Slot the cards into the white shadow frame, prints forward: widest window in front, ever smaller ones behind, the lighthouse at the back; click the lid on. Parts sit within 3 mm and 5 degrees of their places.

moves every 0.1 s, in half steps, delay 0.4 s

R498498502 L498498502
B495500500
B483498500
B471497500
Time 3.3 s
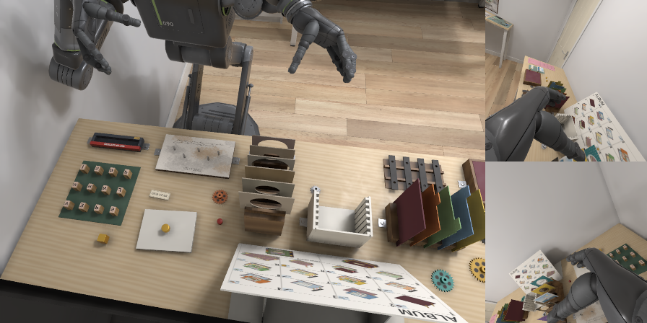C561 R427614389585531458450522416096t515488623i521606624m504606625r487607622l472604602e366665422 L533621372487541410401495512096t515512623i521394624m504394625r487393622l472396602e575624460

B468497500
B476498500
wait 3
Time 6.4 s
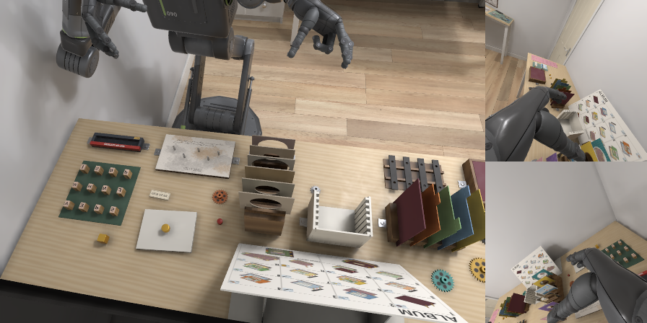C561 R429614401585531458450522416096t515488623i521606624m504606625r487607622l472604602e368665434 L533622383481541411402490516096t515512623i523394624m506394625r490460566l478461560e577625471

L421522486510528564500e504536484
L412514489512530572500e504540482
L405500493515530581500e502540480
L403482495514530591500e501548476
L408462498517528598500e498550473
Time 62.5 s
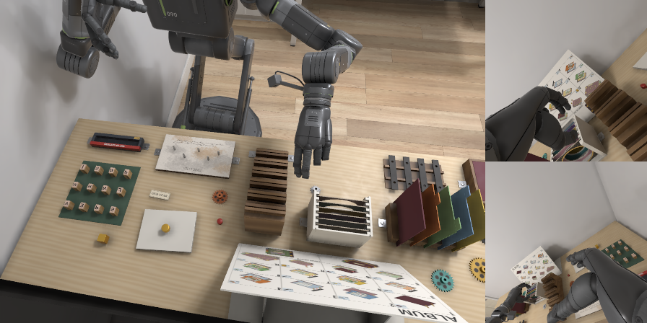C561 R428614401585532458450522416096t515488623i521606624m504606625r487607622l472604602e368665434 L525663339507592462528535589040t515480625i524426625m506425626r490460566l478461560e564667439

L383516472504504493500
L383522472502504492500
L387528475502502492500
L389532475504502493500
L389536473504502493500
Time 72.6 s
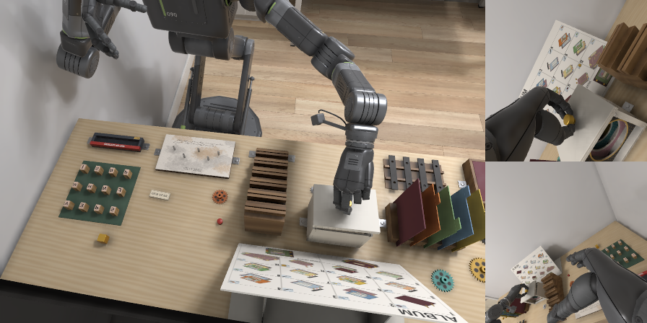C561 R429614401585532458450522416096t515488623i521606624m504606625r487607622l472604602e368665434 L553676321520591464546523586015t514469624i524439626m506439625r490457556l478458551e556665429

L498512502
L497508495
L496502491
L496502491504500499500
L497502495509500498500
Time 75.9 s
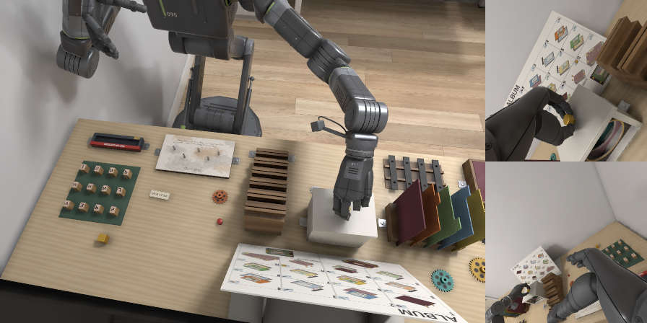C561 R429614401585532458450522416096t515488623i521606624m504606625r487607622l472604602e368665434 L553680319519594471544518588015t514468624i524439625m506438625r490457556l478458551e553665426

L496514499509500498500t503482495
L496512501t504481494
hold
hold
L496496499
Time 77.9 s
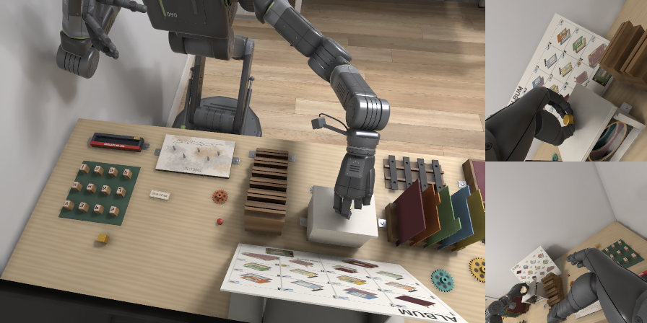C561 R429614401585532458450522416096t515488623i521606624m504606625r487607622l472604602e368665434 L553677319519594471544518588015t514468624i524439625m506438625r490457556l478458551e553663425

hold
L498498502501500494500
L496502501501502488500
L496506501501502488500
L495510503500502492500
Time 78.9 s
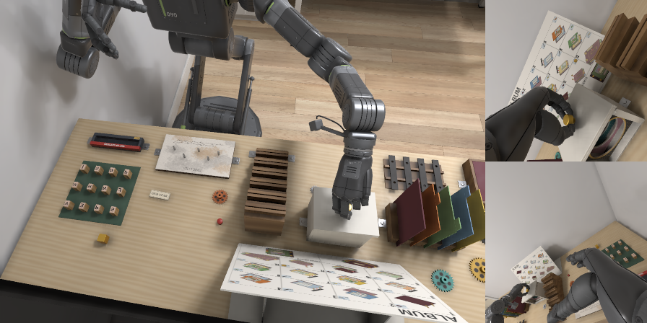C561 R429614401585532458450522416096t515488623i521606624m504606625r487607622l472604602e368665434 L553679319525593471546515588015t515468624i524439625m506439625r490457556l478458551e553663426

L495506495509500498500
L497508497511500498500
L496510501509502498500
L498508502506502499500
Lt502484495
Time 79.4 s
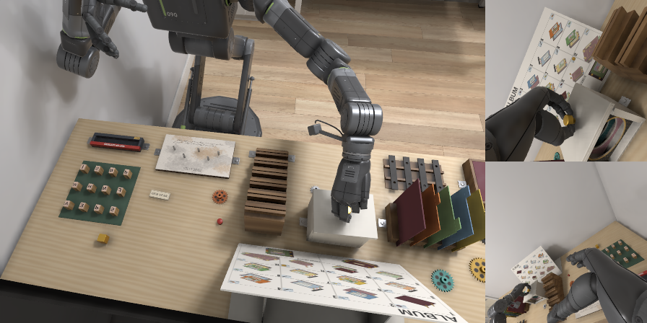C561 R429614401585531458450522416096t515488623i521606624m504606625r487607622l472604602e368665434 L553681318526592472546514588015t515469624i524440625m506439625r490457556l478458551e552664425

Lt502483495
Lt502484495
hold
L496502501
L496490501
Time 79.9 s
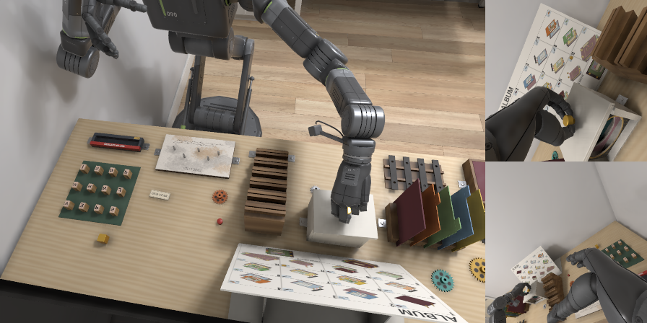C561 R429614401585531458450522416096t515488623i521606624m504606625r487607622l472604602e368665434 L553681318526594477546509588015t514470624i524440625m506440625r490457556l478458551e549662422

L497480503496500499500
L498472510487500501500
L496472516485500503500
hold
hold
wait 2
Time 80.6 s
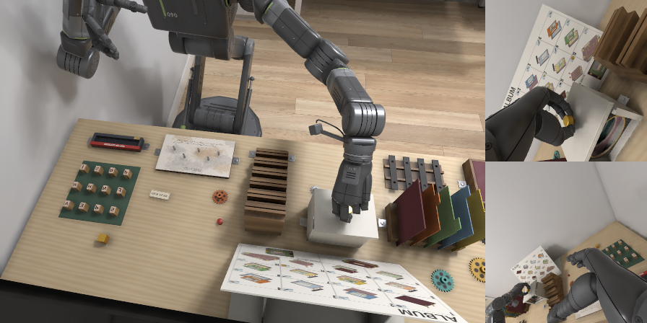C561 R429614400585532458450522416096t515488623i521606624m504606625r487607622l472604602e368665434 L553679318526593475546511588015t515470624i524440625m506440625r490457556l478458551e551662423

hold
L499494504
hold
L497494503
hold
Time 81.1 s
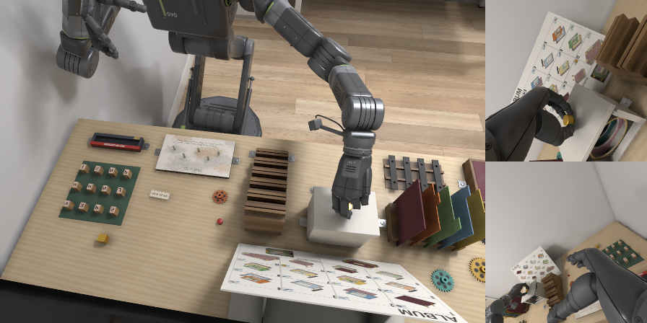C561 R428614401585532458450522416096t515488623i521606624m504606625r487607622l472604602e368665434 L553677319525592471546515588015t514469624i524440625m506439626r490457556l478458551e553663425

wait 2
L498500502499502496500
L496504501497502493500
L496508501497502495500
L498508502497502497500
L500512502
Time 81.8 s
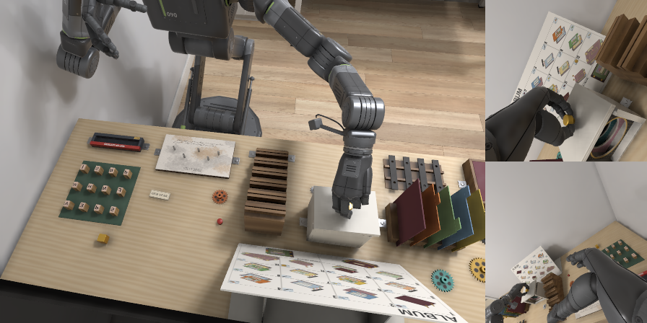C561 R429614401585532458450522416096t515488623i521606624m504606625r487607622l472604602e368665434 L553677319525592471546515588015t514469624i524440625m506439626r490457556l478458551e553663425

L498512502
L497508495
L496504491t503485496i498510497m501505498
L496508491506500499500
L497510495511500498500t504484495m500506497
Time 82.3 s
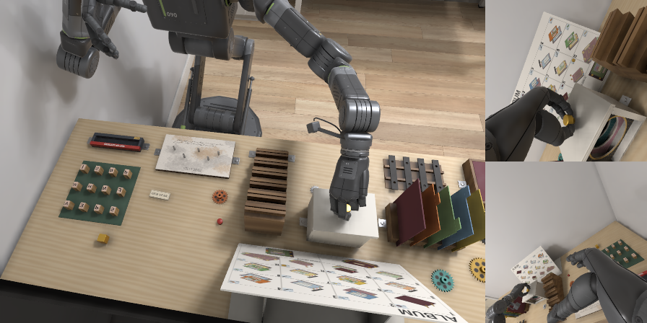C561 R429614401585532458450522416096t515488623i521606624m504606625r487607622l472604602e368665434 L553680319528591469548515587015t514469624i524440625m506439626r490457556l478458551e554665426

L498514500511500496500t504484496
L498516502509500498500t504485496m500505498
hold
hold
L497514503504500499500t505486496i498509497m500504498
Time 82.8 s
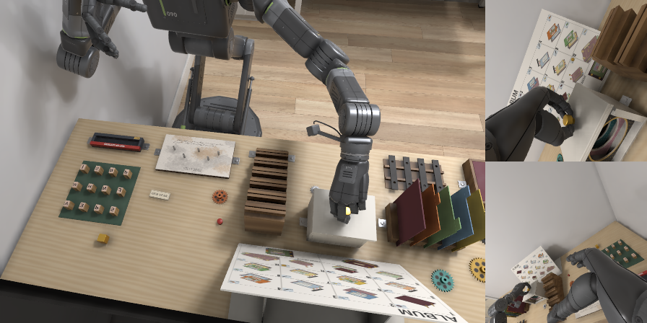C561 R429614401585531458450522416096t515488623i521606624m504606625r487607622l472604602e368665434 L552680317528591471548512587014t513468624i524440625m506439626r490457556l478458551e551664424

L495512503
L495514503t505487496
L496516501t505486496i499509497
Lt505484496m500505498
Lt506482495i499510497
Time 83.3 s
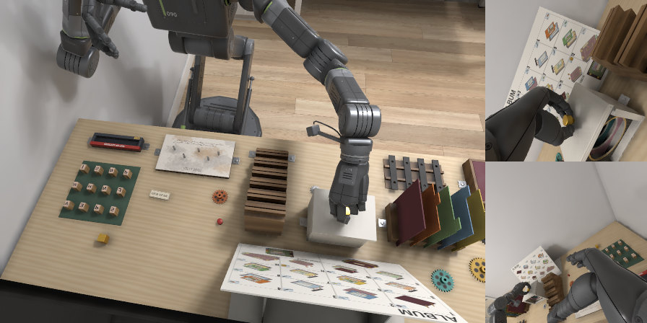C561 R429614401585531458450522416096t515488623i521606624m504606625r487607622l472604602e368665434 L552680317529592474547510587015t513469624i523440625m506439626r490457556l478458551e550663423

hold
hold
L495504503t506484495i499509497
L497492503
L501482506494500501500
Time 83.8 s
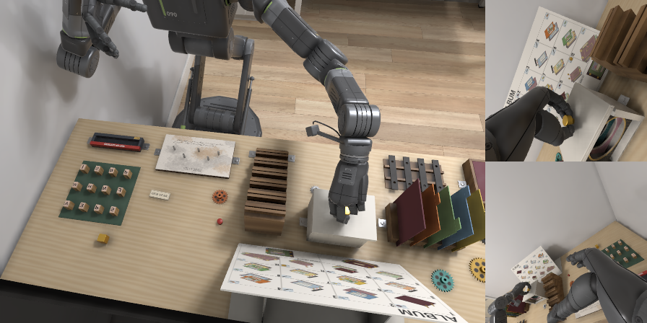C561 R429614401585531458450522416096t515488623i521606624m504606625r487607622l472604602e368665434 L552680317529592474547510588015t513469624i523440625m507439625r490457556l478458551e550663422

L503476513487500501500t505485496
L503478515487500501500
hold
Lt501486496m499503499
Lt501487496i498509497
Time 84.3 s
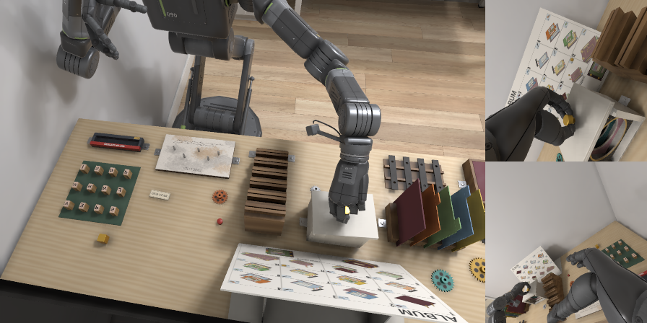C561 R429614400585532458450522416096t515488623i521606624m504606625r487607622l472604602e368665434 L552679317529592472547511587015t516469624i524439625m507439625r490457556l478458551e550662423

L498498502
Lm500503499
Lt501488497
L499498504
hold
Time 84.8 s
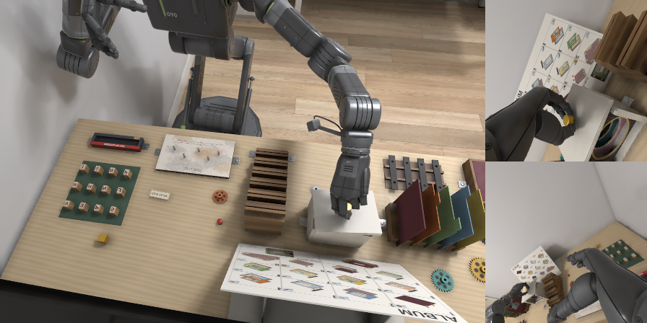C561 R428614401585531458450522416096t515488623i521606624m504606625r487607622l472604602e368665434 L553677319528591469548515587015t516469624i524439625m506439625r490457556l478458551e553664426

hold
Lt501489497i499508497m500502499
hold
Lt501490497i499507498
L497498503502502498500t502489497
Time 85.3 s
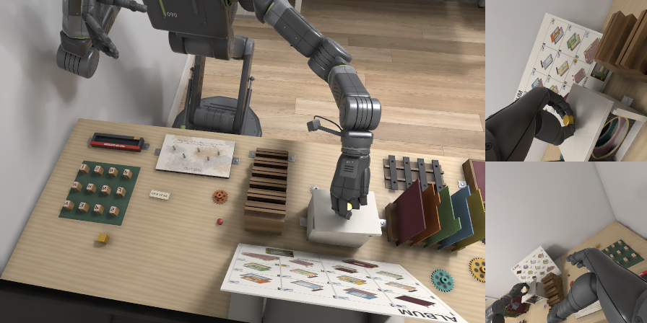C561 R429614401585532458450522416096t515488623i521606624m504606625r487607622l472604602e368665434 L553677319528591469548515587015t515469624i523439625m506439625r490457556l478458551e553664426

L495500503505508497500i499508498m500503499
L495502503507510497500
L496504501505508497500t501489497
L498508502
L500512502500502498500t501491497i498507497m500502499
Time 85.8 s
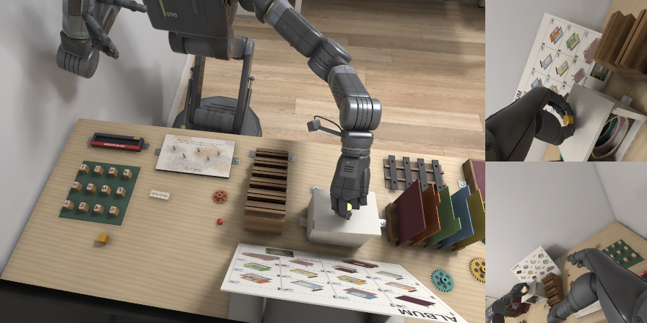C561 R429614401585532458450522416096t515488623i521606624m504606625r487607622l472604602e368665434 L553678319529591470548514586015t515469624i524439626m506438626r490457556l478458551e553664426

L498510500
L497504493t502492498i499506498
L498506489504500501500t502488497i499508498m500504499
L498510491508500500500t503481495i498510497m500506498
L498514498511500498500t503480494
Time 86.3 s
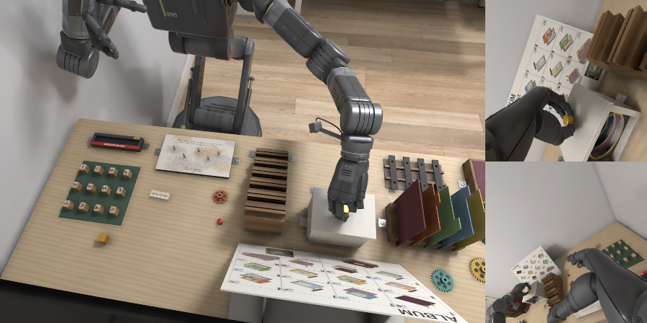C561 R429614401585532458450522416096t515488623i521606624m504606625r487607622l472604602e368665434 L552680319529591471553510584015t514469624i524439625m506438626r490457556l478458551e552663424

L500516502511500496500t503481494m500504498
L500516502509500498500t503484495i499508497
Lt503485496m500502499
L500518502t503486496i500507498
hold
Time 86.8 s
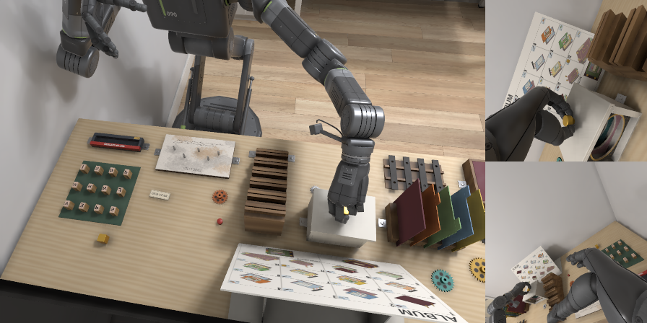C561 R428614401585531458450522416096t515488623i521606624m504606625r487607622l472604602e368665434 L552680317529592474553507585015t514469624i523440625m506440625r490457556l478458551e549662421

Lt503485496i499508498
L500516502
L500504502
L500494502
L501484506496500499500
L501478515487500501500t503487496
L500478516487500501500t502489497
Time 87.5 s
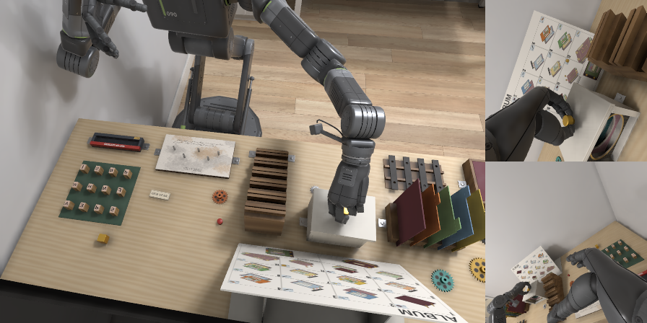C561 R429614401585531458450522416096t515488623i521606624m504606625r487607622l472604602e368665434 L552680317529593476553506585015t514469624i523440625m506439625r490457556l478458551e548661420

Li499508498
Lt502490497m500503499
hold
Lt502491497i499507497m500502499
Lt502492498i499506498
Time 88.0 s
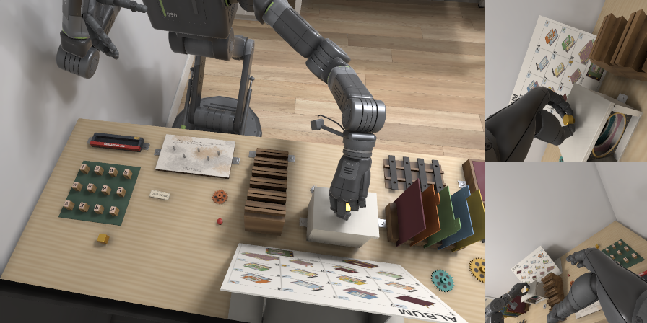C561 R429614401585532458450522416096t515488623i521606624m504606625r487607622l472604602e368664434 L552677319528591471553510584015t515468624i524439626m506438626r490457556l478458551e551662424

hold
L500496508497500505500t502489497i498507498m500503499
L501496513494500509500t502487496i498508497m500504498
L503500515494498509500i498509497
L501506513496498507500m500504499
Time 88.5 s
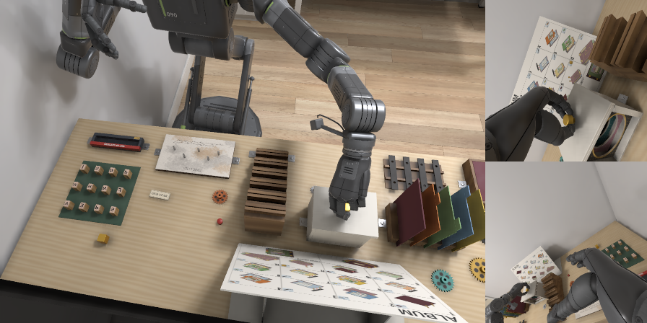C561 R429614401585532458450522416096t515488623i521606624m504606625r487607622l472604602e368665434 L552677319528592471553510584016t515469624i524439625m506438626r490457556l478458551e551662424

L498512508t502486496i499510497m500505499
L498512502t502485496
L497508495t502486496
L496502489t501487496i498509497m499504498
L498502491504500499500t501489497i498508497
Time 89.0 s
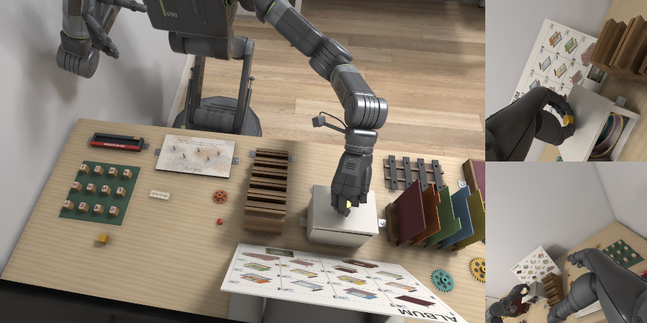C561 R429614401585532458450522416096t515488623i521606624m504606625r487607622l472604602e368664434 L553679321523592468552516584015t515468624i524439625m507438626r490457556l478458551e554664427

L497504497509500498500t501491498i498507498m500503499
L498502502509500498500i498506498m500502499
L497502503508500500500
L499500504t502491498
hold
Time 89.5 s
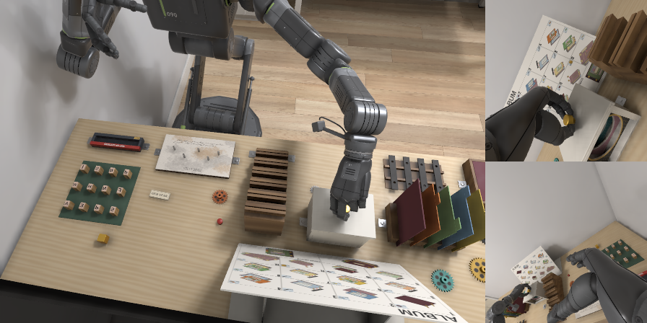C561 R429614401585531458450522416096t515488623i521606624m504606625r487607622l472604602e368665434 L553681319523593470551514585015t515469624i525440625m506439626r490457556l478458551e553665426

Lt502492498
hold
Lt502491498
L500504502
L500512502
L499520504
L500528502
L500534502i499507498
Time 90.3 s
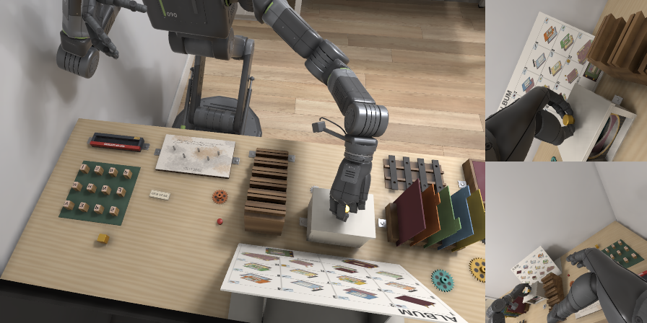C561 R429614401585532458450522416096t515488623i521606624m504606625r487607622l472604602e368665434 L552682319523594475551510585015t514469624i524439625m506438626r490457556l478458551e551663423

L500538500t503490497i499506498m500506497
L500544500t503489497
L500548498i499507498m500507497
L500548498t504485496i499509498m500509497
Lt505482494i499511497m500510496
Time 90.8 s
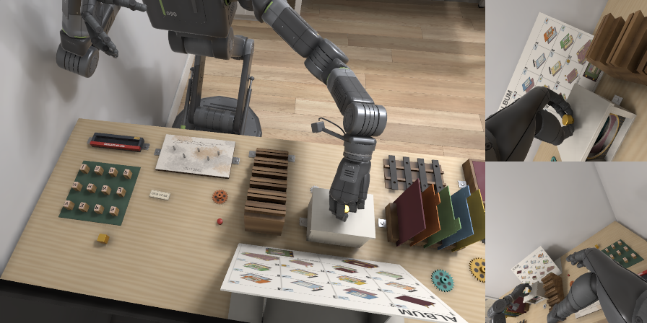C561 R428614401585531458450522416096t515488623i521606624m504606625r487607622l472604602e368665434 L552682320523593473551512585015t513468624i524439625m506437626r490457556l478458551e551664424

hold
hold
L500530498t505483495i499510497
L500512498
L500498500
L500488500
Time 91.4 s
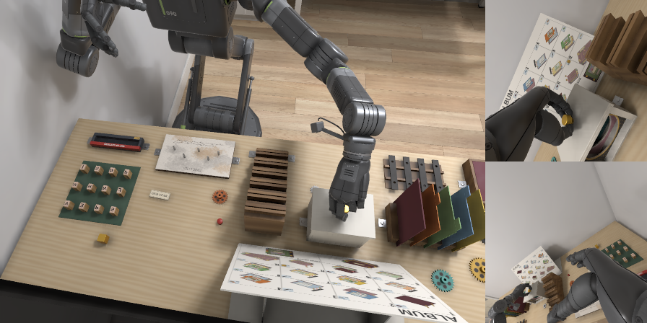C561 R428614402585531458450522416096t515488623i521606624m504606625r487607622l472604602e368665434 L552682320523593472551514585014t512468624i523439625m506438626r490457556l478458551e551665424

L500486502t503484495i498509497m500508497
Lt502485495i498508497m500507497
Lt501486496i498507498m500506498
Li499507498
Lt501487496m499505497
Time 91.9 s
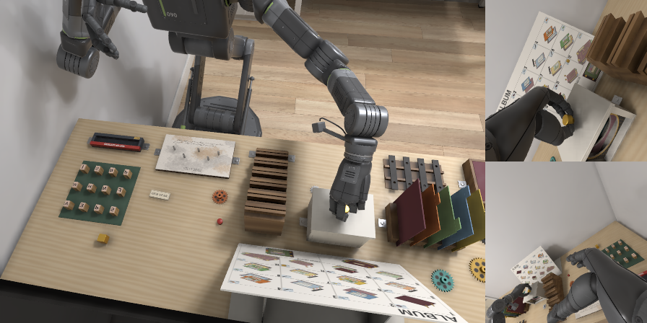C561 R429614400585532458450522416096t515488623i521606624m504606625r487607622l472604602e368665434 L552682319523594475551510585014t514468624i524440625m506439625r490457556l478458551e551663423

Lt500493499i499504499m500503499
L497494503t499500500i499500500m501500500
L497498503t500501500i499499500m500499500
Lt500501500i500499500m500498500
L499490504t500502499i500498499m500498499
L499472504t500503500i500498500m500497500
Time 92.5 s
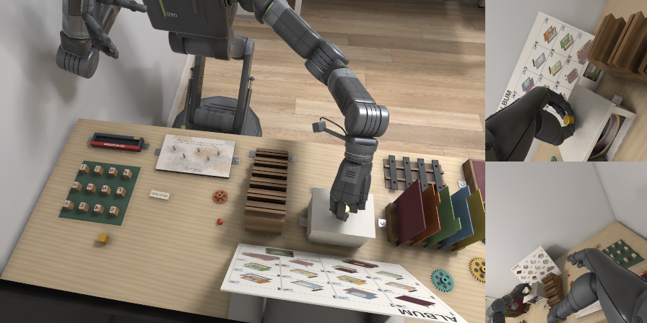C561 R429614401585532458450522416096t515488623i521606624m504606625r487607622l472604602e368664434 L552681319523594475552510585015t514469624i525439626m506439625r490457556l478458551e551663423

L499446506t501508500i500490500m500492500r500502503l501502502e499470494
L499424512t501513500i500487500m500487500r500501503l500501503
L503410521t501512500i500487500m500487500r500502506l501502505
L506408530r500500504l500501504
L507418532r500500502
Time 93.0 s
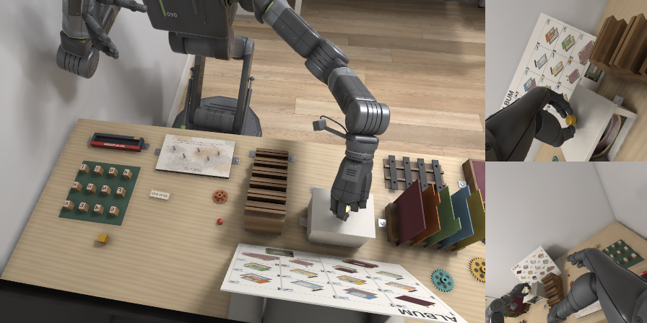C561 R429614401585532458450522416096t515488623i521606624m504606625r487607622l472604602e368664434 L553679319523594475551510585021t514472624i524436625m507436625r490457556l478458551e551662423

L509434535r500500502l500500502
L506458528r500500502
L500478516l500500502
L499492506r500500502
hold
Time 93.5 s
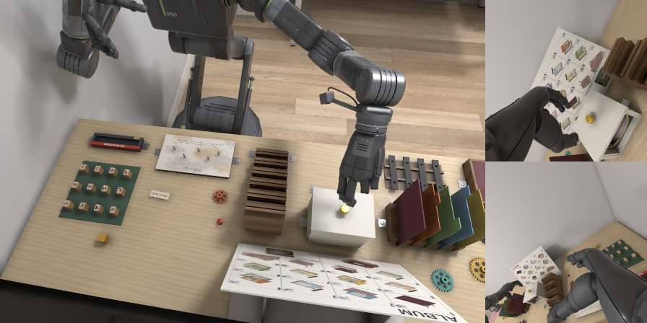C561 R429614401585531458450522416096t515488623i521606624m504606625r487607622l472604602e368665434 L554659324523594474551510585050t515485624i524421626m507421626r490459562l478460556e552653423

hold
Lr500501501l501501501
hold
Lr500501501
hold
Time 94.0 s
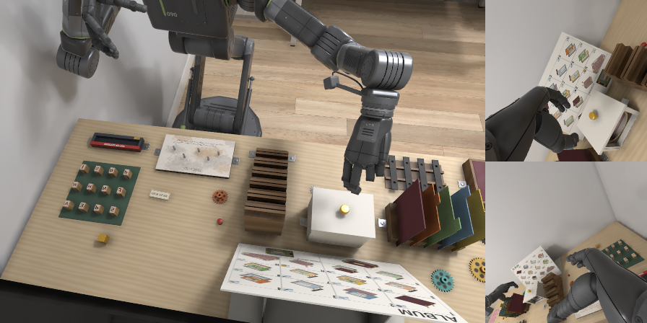C561 R429614401585532458450522416096t515488623i521606624m504606625r487607622l472604602e368665434 L555654327523594475551510585050t515486624i524421626m507420626r490459565l478460559e553651423

hold
hold
hold
hold
hold
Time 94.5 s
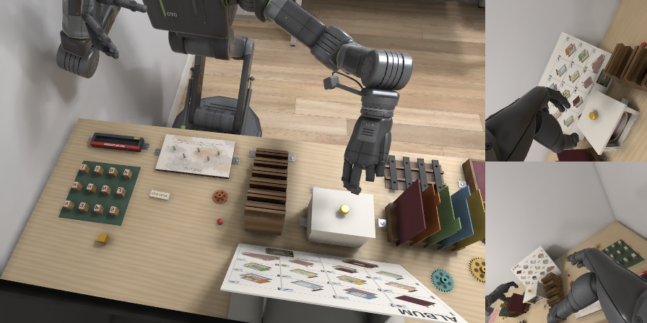C561 R429614401585532458450522416096t515488623i521606624m504606625r487607622l472604602e368665434 L555654327523594475551510585050t515486624i524421626m507420626r490460566l479461560e553651423

hold
hold
hold
hold
hold
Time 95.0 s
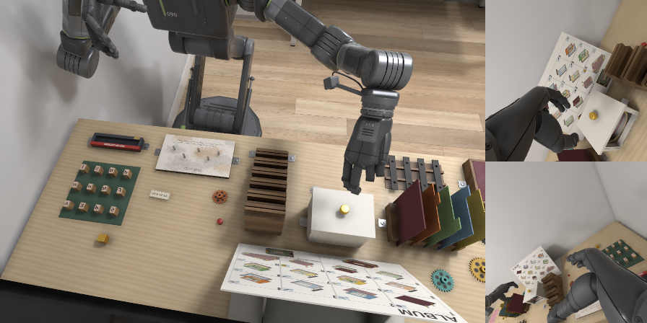C561 R429614401585532458450522416096t515488623i521606624m504606625r487607622l472604602e368665434 L555654327523594475551510585050t515486624i524421626m507420626r490460566l479461560e553651423

done
